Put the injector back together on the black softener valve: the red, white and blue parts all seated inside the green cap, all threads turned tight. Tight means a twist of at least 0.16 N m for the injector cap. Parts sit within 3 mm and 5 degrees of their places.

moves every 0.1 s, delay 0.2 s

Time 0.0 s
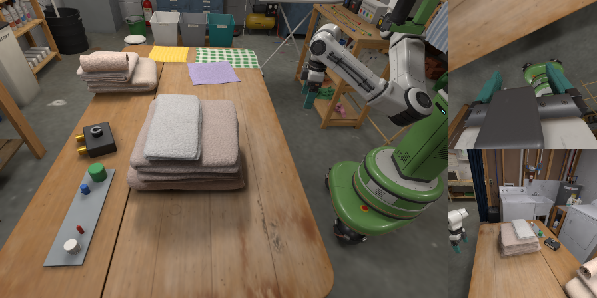C545 R588628450500600500516500599094e649602405

hold
R500498500
R500494500e500494500
R500488500e500488500
R500483500e501483500
R500478500e500479500
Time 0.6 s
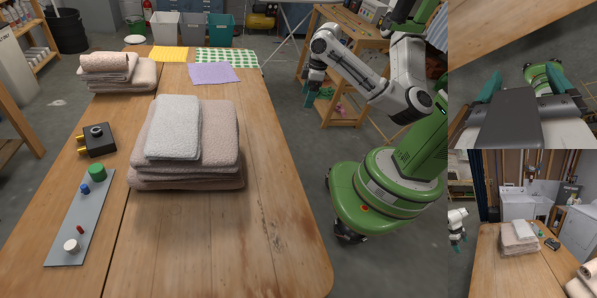C545 R588626450500600500516500599094e648601404

R501473500e499475499
R501474500e499476499
R500478500e499479500
R500479501e499480500
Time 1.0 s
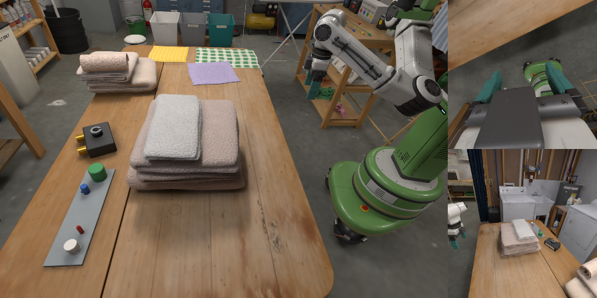C545 R588616450500600500516500599094e648592404

R500480501e500480500
R500479500e500479500
R500480500e501480500
R500480500e501480500
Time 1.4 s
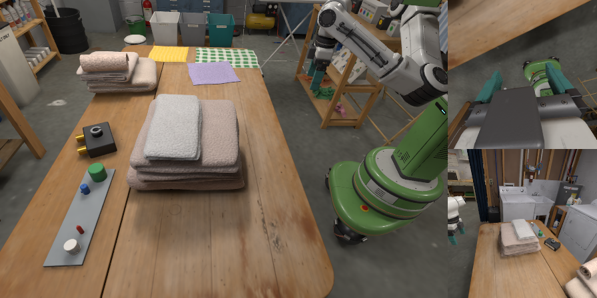C545 R588607451500600500516500599094e648583404

R500479500e500479500
R500478500e500479500
R500479500e500479500
R500480500e501480500
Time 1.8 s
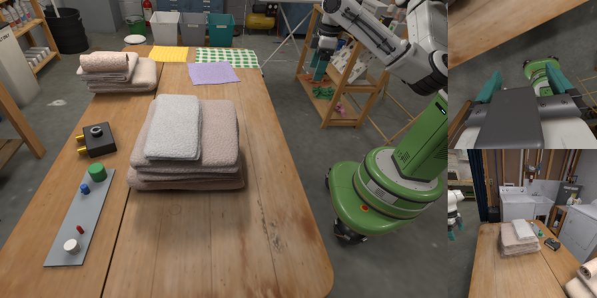C545 R588599450500600500516500599094e648574404

R501480500e501479500
R501478500e500479500
R500479500e500479500
R500480500e500480500
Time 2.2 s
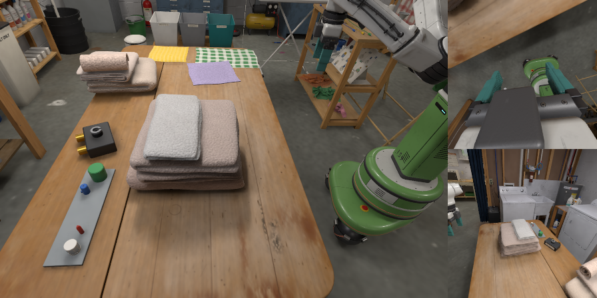C545 R588590450500600500516500599094e648565404

R500482500e501482501
R500487500e502485501
R500493500e501491501
hold
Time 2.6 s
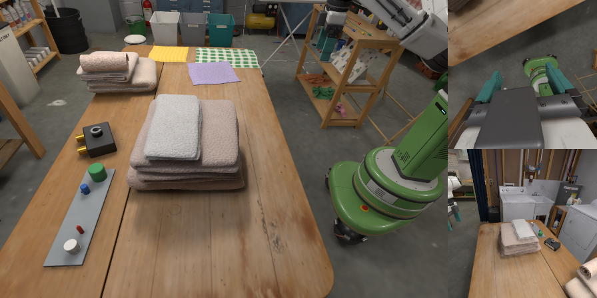C545 R588582450500600500516500599094e648556404

hold
hold
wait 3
B503501501
B506502502
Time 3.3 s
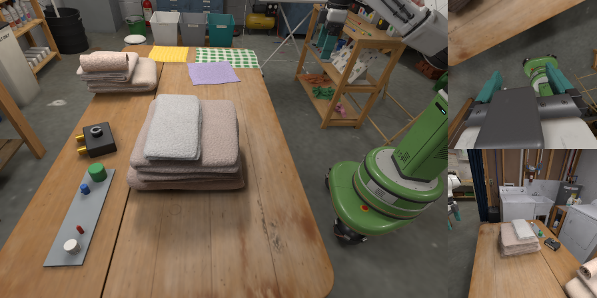C545 R588581450500600500516500599094e649554405

B508503502
B510503503
B513504504
B516505504
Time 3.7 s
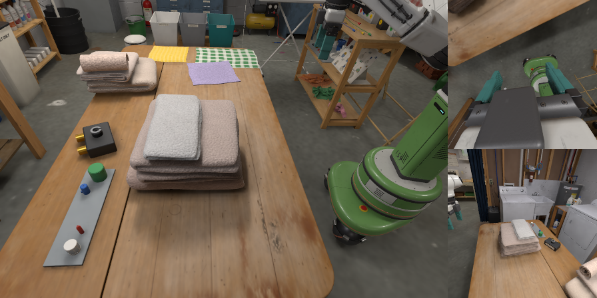C545 R586581449500600500516500599094e646554404

R500500500 B518506505
B520506506
B522507507
B525508507
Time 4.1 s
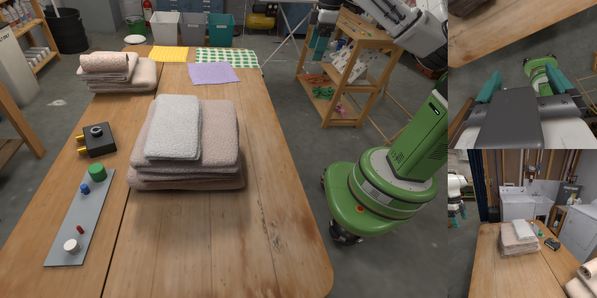C545 R579581446500600500515500599094e640554401

B527509508
B529510508
B531510509
B532510510
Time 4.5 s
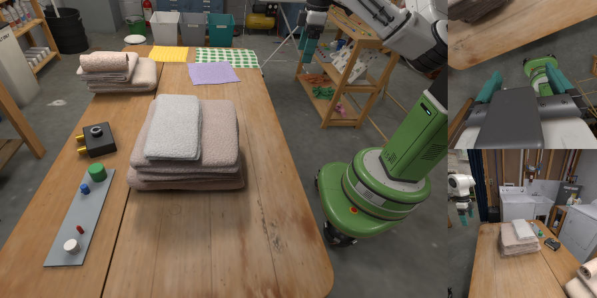C545 R568581440500600500512500599094e631554397

B534511510
B536512510
B537513511
B538513511
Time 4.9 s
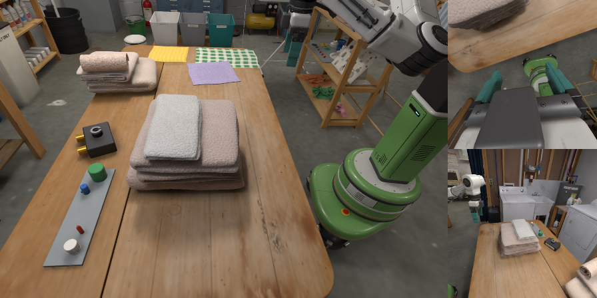C545 R555581433500600500509500600094e618554391

B539513511
B541513512
B542513512
B542514512
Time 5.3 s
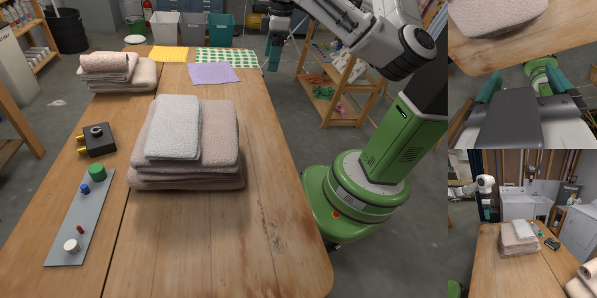C545 R538581423500600500506500600094e603554384

B542514512
B543514513
B543514513
B543514512
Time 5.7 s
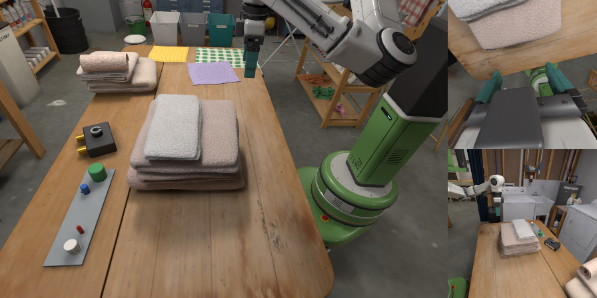C545 R521581412500600500502500600094e587554375

B543515512
B543515512
B542514512
B541513512
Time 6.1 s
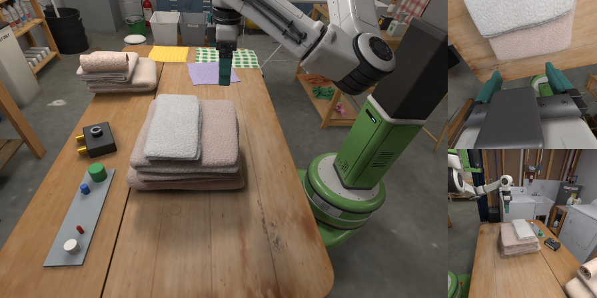C545 R503581400500600500498500600094e571554366

B541513512
B540513512
B539513512
B538513511
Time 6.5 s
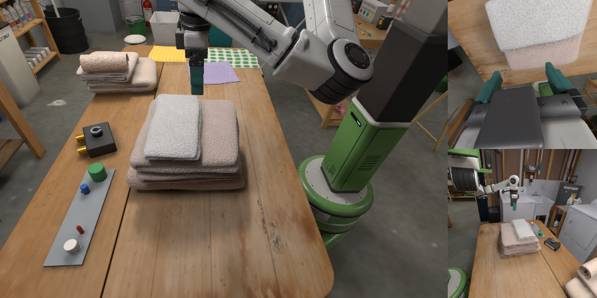C545 R487581387500600500494500600094e556554356

B537512510
B535511510
B533511510
B532511509
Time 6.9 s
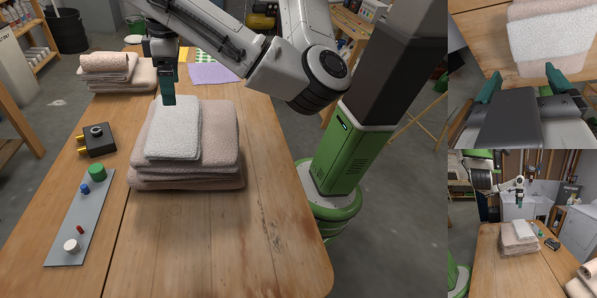C545 R472581375500600500491500600094e543554346

B530510509
B528509508
B526508508
B524508507
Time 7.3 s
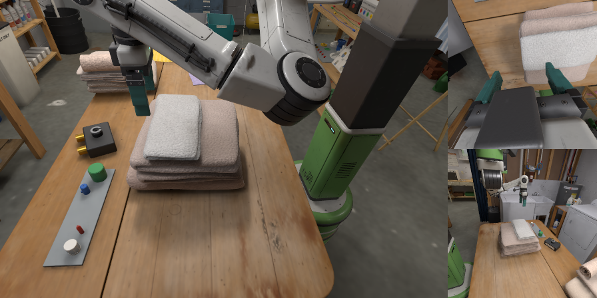C545 R460581365500600500488500599094e532554338

B521507506
B519506505
B517505505
B514505504
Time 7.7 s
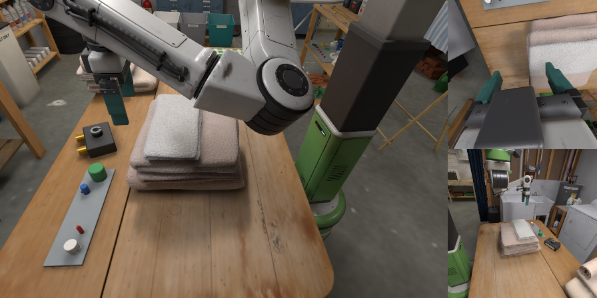C545 R452581357500600500486500599094e523554331

B512504504
B509503503
B507502502
B504502501
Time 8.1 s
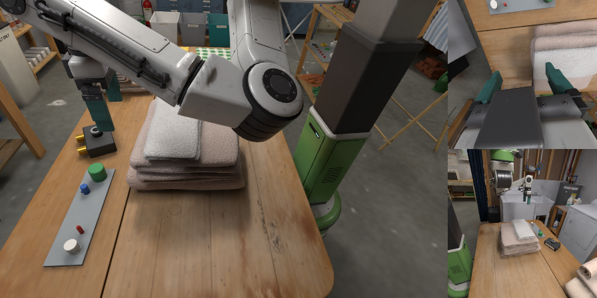C545 R447581352500600500485500599094e519554327

hold
hold
hold
hold
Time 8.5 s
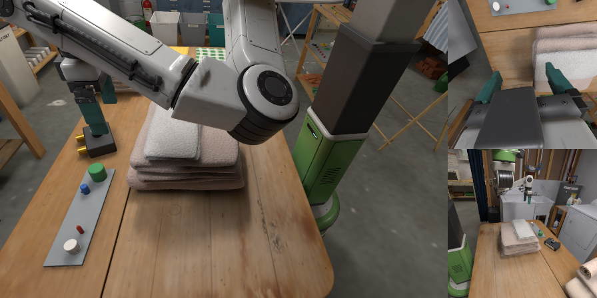C545 R445581350500600500484500599094e517554326

hold
R501504493500497500460
R501509483500493500460
R502516471500486500460
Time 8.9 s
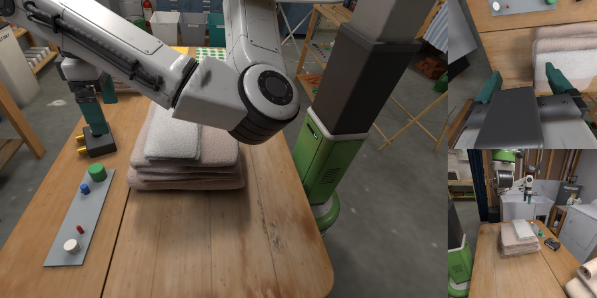C545 R445581350500600500484500599094e517554326

R502523462500480500460
R500530455500478500460
R497535452500478500460
R493540454499478500465
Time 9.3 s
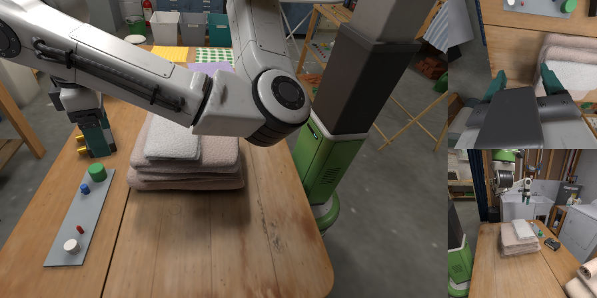C545 R446589336500600500462500592069e522557328

R488544458499478500500
R480549468499478500500
R473551479499478501500
R467551494499478501500
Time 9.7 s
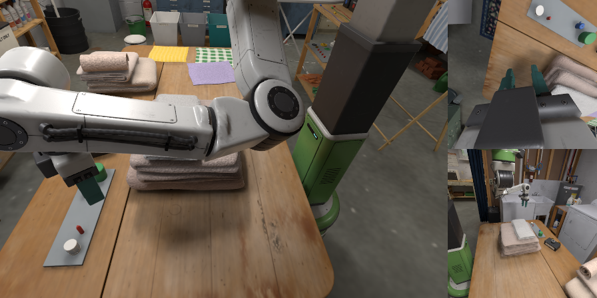C545 R441607318501600501434500575033e522562330

R463549505499478501500
R460547516499478500500e463524516
R460545524499477500500
R461543530500477501500
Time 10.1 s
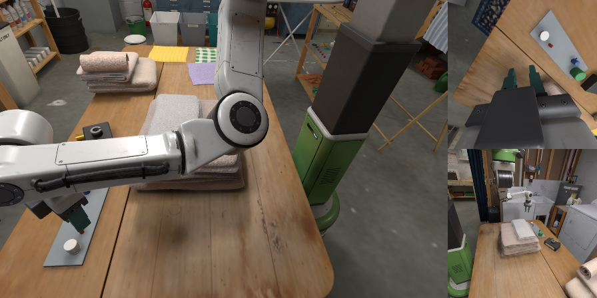C545 R428628316500600500414500550030e510570334

R463541531500478501500
R469539528499482501500
R476536523499486501500
R485527514500492501500
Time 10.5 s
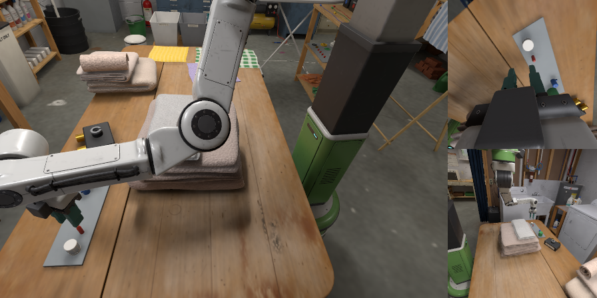C545 R412647328501600500402500520030e495579342

R493519507500497500500
R497510503
R499504502
hold
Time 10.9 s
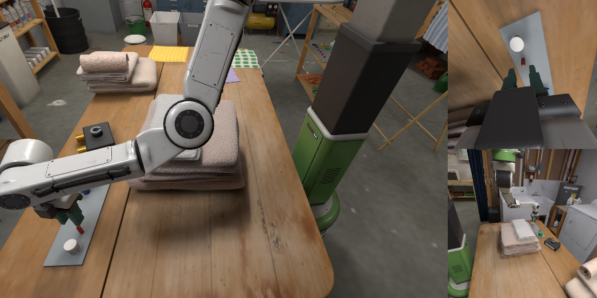C545 R407658333501600500401501510030e487583348

R500500500
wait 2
R500506500
R500513500
R500520501
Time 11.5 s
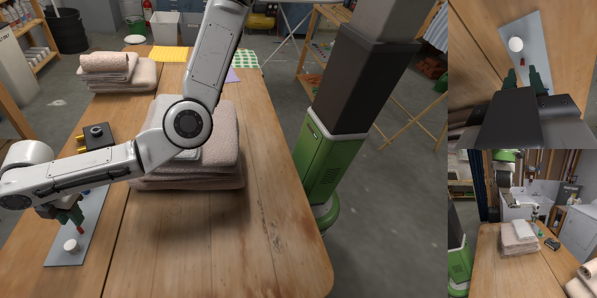C545 R407658333500600500401500510030e487583348

R500522500500500501500
R500519500
R500513500
R500507500
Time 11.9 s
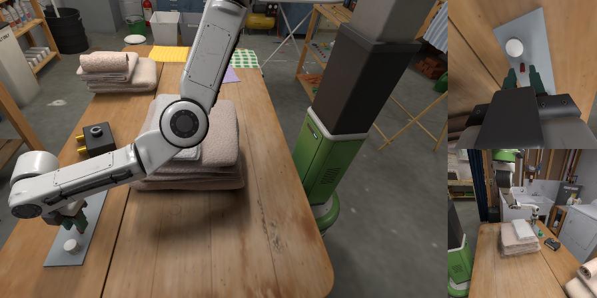C545 R407667333500600500401500510030e485584350

hold
hold
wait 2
R500499500500500500479
hold
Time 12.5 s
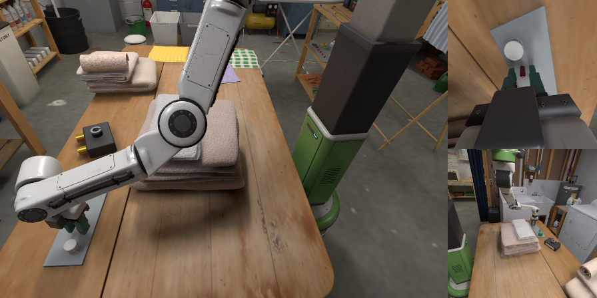C545 R407670333500600500401500510030e484585351

hold
hold
hold
hold
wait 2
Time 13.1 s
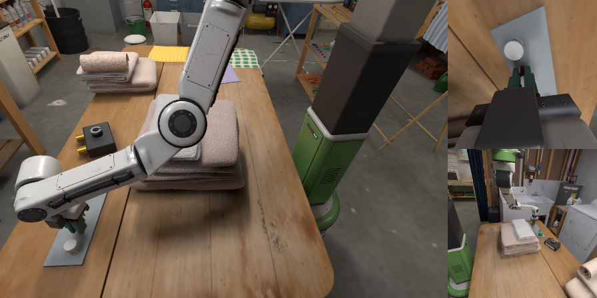C545 R407670333500600500401500510012e484585351

R500498500
R500490500
R500480501
R499466506
R497456514
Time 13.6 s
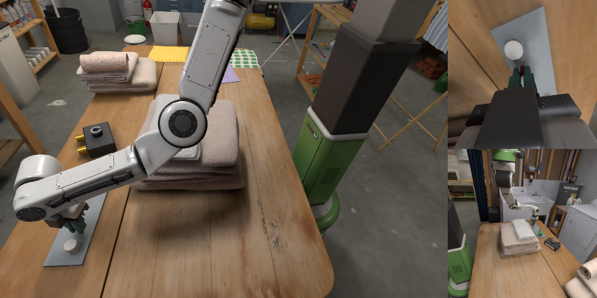C545 R407668333500600500401500510011e484584351

R493458531e504500499
R489467549e496505507
R486479561
R484488564
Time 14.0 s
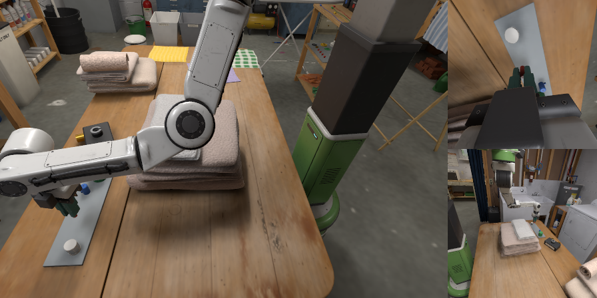C545 R405652340499600500401499510011e488583348

R484493565
R485494566
R485494565
R484495565
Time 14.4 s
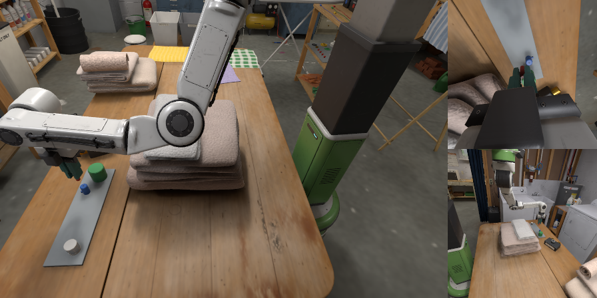C545 R399645366500600500401500510011e482586354

R484495565
R485494565
R484494565
R484496564500500500500
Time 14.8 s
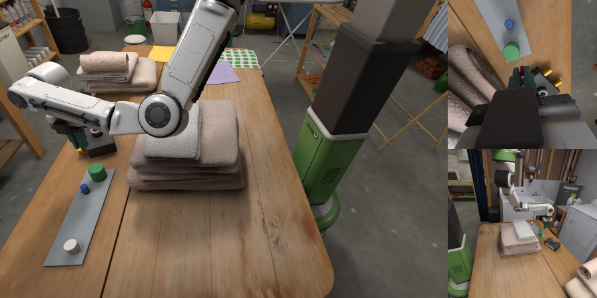C545 R394643391500600500401500510011e470587363

R486501558
R489505550
R492510532
R496512516
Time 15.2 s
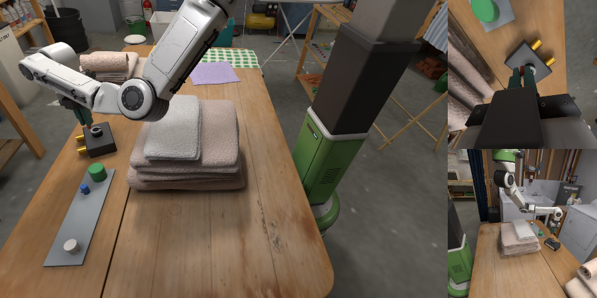C545 R387642421500600499401500510011e456586375

R498510505
R500506501
R500503500
R500502500
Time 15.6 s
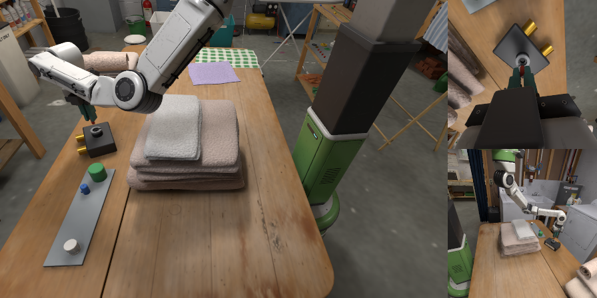C545 R385646430500600500401500510011e452585382

hold
hold
hold
R500507500
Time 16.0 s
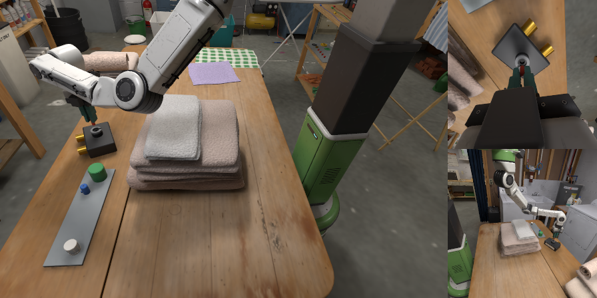C545 R385647431500600500401500510011e453586382

R500514500
R501518500e504506506
R500516500e504506506
R500513500
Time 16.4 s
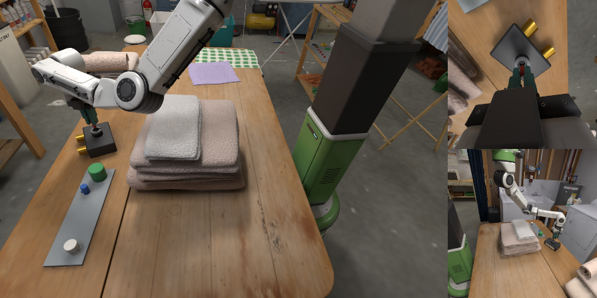C545 R385651430500600500401500510011e453586383

R500509500
R501507500
R500506500
hold
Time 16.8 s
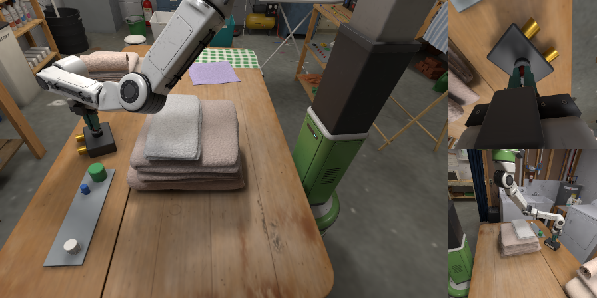C545 R385657430500600500401500510011e454588385

R500501500
hold
hold
R500501500500500500529
hold
R500500500
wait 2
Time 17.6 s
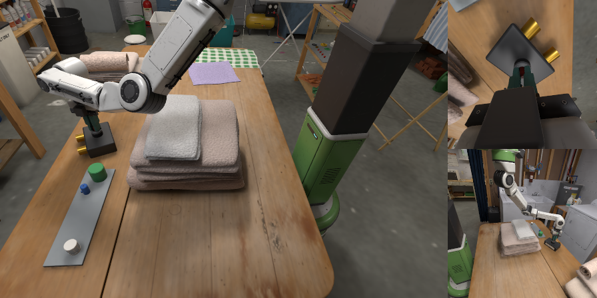C545 R385658430500600500401500510011e454588385

R501498500
R501490500
R501480497
R502473484
